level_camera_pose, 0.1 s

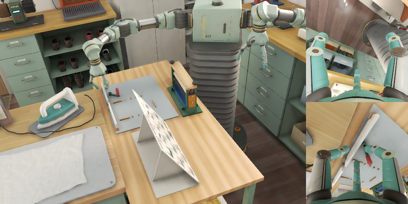R -371 885 1399, 6 100 2, 95 -7 31, 46, tips 0 -31 147, 27 16 146, -27 15 146. L 449 721 1283, 0 100 0, -97 0 23, 142, tips 0 82 147, 71 -41 147, -71 -41 147. Base. Camera 1875, -5 59 80, 100 9 0
R407721600506600502595493531046t500500500i500500500m500500500 L612680571500600500403500523142t500500500i500500500m500500500 B500500500

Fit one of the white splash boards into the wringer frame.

R408726600
